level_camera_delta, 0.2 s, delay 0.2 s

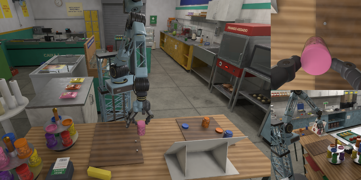R 36 674 864, 0 100 0, -100 0 -6, 47, tips 0 -36 175, 30 94 177, 0 34 178, -30 94 176. Base. Camera 899, 0 45 89, 100 0 0

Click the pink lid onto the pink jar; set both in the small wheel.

R372474485500500501485t500514497i500500500m500479494r500500500
